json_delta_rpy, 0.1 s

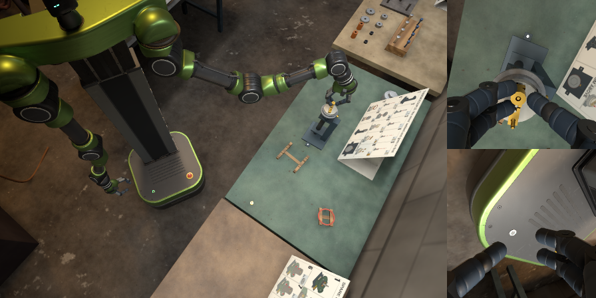R 100 -253 403, -4 54 -84, -72 57 40, 29, tips 0 -24 145, 12 23 147, -12 23 146. L 378 852 1024, 1 0 -100, 70 72 1, 10, tips 0 14 145, 12 -13 147, -12 -13 146. Base. Camera 788 141 2042, -37 15 -92, 41 91 -2

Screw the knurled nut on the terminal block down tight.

{"left": {"position": {"x": -0.4, "y": 0.1, "z": -0.3}, "rotation": {"roll": -0.1, "pitch": 0.0, "yaw": -0.8}, "grip": 0.04, "thumb": {"thumb_x": 0.0, "thumb_y": -1.7, "thumb_z": 0.0}, "index": {"index_x": 0.0, "index_y": -1.9, "index_z": 0.2}, "middle": {"middle_x": 0.0, "middle_y": 1.4, "middle_z": 0.0}}}
